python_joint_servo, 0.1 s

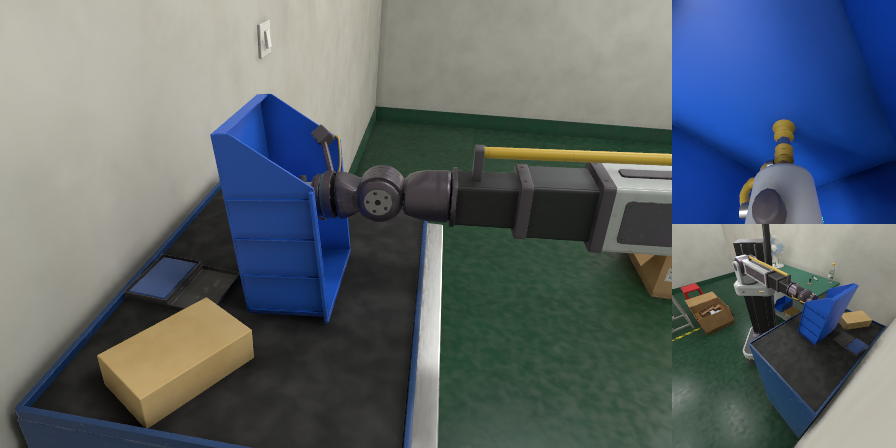R joints -45 87 74 63 4 -5 -159, 621 570 148, 70 70 -15, 60 -68 -43, 0. Torso joints 670. Camera -29 873 510, 71 -50 -50, -56 -83 2
arm.servo_j([-0.783, 1.517, 0.074, 0.063, 0.073, -0.095, -2.770])
arm.gripper.move(0.000)
torso.move(0.670)

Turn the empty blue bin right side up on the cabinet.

arm.servo_j([-0.782, 1.543, 0.074, 0.063, 0.044, -0.157, -2.748])
